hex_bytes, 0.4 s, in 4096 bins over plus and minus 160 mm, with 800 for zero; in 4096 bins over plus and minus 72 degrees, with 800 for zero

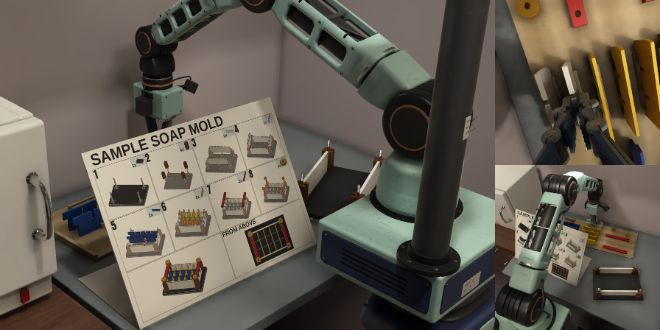R -172 742 1542, 0 100 0, 76 0 -66, 5. Base. Camera 796, 1 43 90, 100 -3 0

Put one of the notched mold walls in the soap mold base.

8037FA74E800800800FFF800800800
